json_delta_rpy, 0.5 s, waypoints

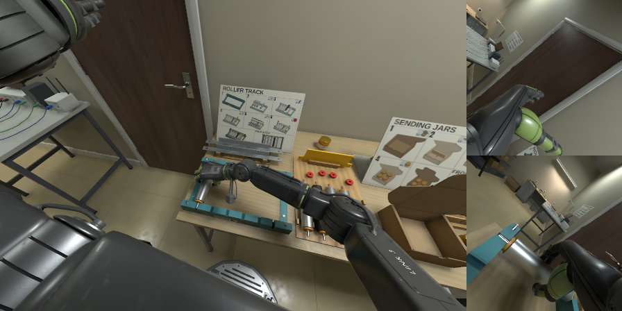R 394 257 49, 12 33 -94, -14 94 31, 48, tips 15 15 124, 24 78 126, 6 78 126, -10 41 61, -22 39 56. L 382 343 621, 99 -15 3, -14 -99 -2, 96, tips 15 12 123, 21 -106 124, 4 -106 125, -13 -107 122, -28 -104 102. Base. Head 20 48. Camera 96 30 625, 62 22 -75, 34 -94 0

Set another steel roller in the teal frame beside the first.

{"right": {"position": {"x": -2.1, "y": -22.7, "z": 45.8}, "rotation": {"roll": -0.2, "pitch": -0.1, "yaw": -0.2}, "thumb": {"thumb_x": 0.0, "thumb_y": 0.2, "thumb_z": 0.0}, "index": {"index_x": 0.0, "index_y": -0.3, "index_z": 0.0}, "middle": {"middle_x": 0.0, "middle_y": 0.6, "middle_z": 0.0}, "ring": {"ring_x": 0.0, "ring_y": -0.1, "ring_z": 4.3}, "little": {"little_x": 0.5, "little_y": -0.1, "little_z": 2.9}}, "left": {"position": {"x": -0.1, "y": 0.1, "z": 0.1}, "thumb": {"thumb_x": 0.0, "thumb_y": -0.1, "thumb_z": 0.0}, "index": {"index_x": 0.0, "index_y": 0.1, "index_z": 0.1}, "middle": {"middle_x": 0.0, "middle_y": 0.1, "middle_z": 0.0}, "ring": {"ring_x": 0.0, "ring_y": -0.1, "ring_z": 0.0}, "little": {"little_x": 0.0, "little_y": 0.1, "little_z": 0.0}}, "base": {"forward": 0.0, "left": 0.2, "turn_left": 0.0}}
